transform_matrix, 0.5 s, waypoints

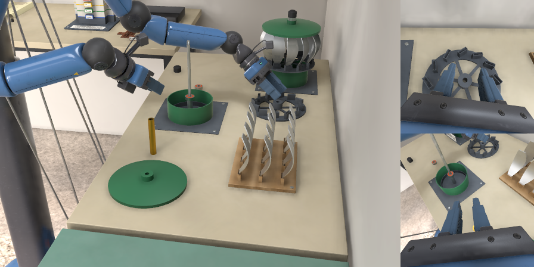R 331 -79 195, 52 56 -64, 73 -68 0, 24. L 716 157 60, 67 -36 -64, -47 -88 0, 46. Base. Camera 424 -1307 750, 2 87 -50, 100 -3 -1
right matrix: 0.440 0.731 0.522 0.331 0.471 -0.683 0.558 -0.079 0.764 0.000 -0.645 0.195; gripper: 0.024
left matrix: 0.570 -0.470 0.674 0.716 -0.301 -0.883 -0.361 0.157 0.764 0.003 -0.645 0.060; gripper: 0.046
base: 0.000 0.000 0.000

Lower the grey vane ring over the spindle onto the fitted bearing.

right matrix: 0.463 0.694 0.551 0.319 0.448 -0.720 0.530 -0.102 0.765 0.002 -0.644 0.206
left matrix: 0.571 -0.469 0.674 0.716 -0.300 -0.883 -0.360 0.158 0.764 0.003 -0.645 0.056
base: -0.001 0.000 0.000
